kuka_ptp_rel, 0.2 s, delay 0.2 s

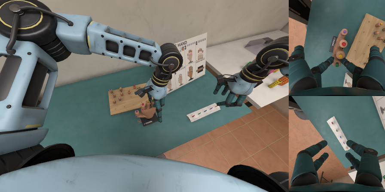R joints 116 79 -108 122 -82 94 -135, 389 -319 201, 0 0 -100, 100 -4 0, 45, tips 19 -31 131, 19 31 131, -19 31 131, -19 -31 131. L joints 113 10 -106 102 -61 86 128, 334 2 184, -17 18 -97, 73 69 0, 112, tips 19 84 122, 19 -84 122, -19 -13 130, -19 15 130. Torso joints 660. Base. Camera 122 6 568, 55 6 -83, 10 -99 0

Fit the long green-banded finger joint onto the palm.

R: PTP_REL {A1 0.05, A2 0.11, A3 0.03, A4 0.17, A5 -0.01, A6 0.05, A7 0.06}
L: PTP_REL {A1 0.38, A2 -0.03, A3 0.42, A4 -0.12, A5 0.42, A6 0.43, A7 0.04}
